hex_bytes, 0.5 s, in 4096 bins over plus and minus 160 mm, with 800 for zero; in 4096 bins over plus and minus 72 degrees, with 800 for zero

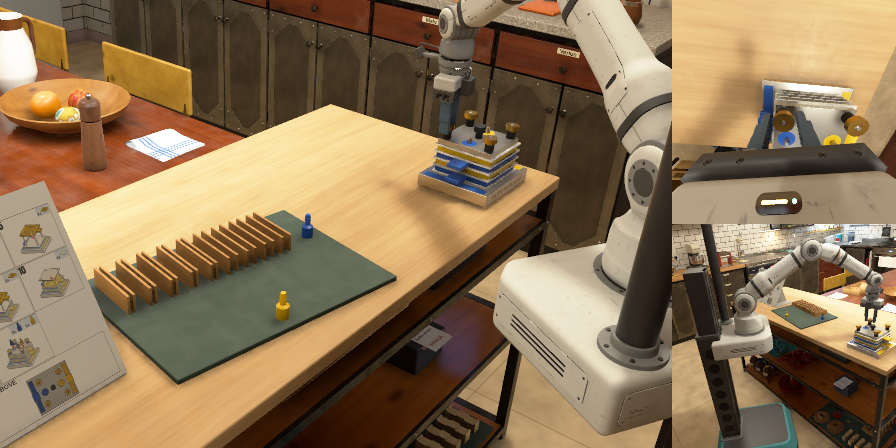R 278 636 1647, 2 100 -1, 46 0 89, 35. Base. Camera 775, 3 48 88, 100 -5 0

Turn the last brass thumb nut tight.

8028027FE7FB80516AAEA800800800
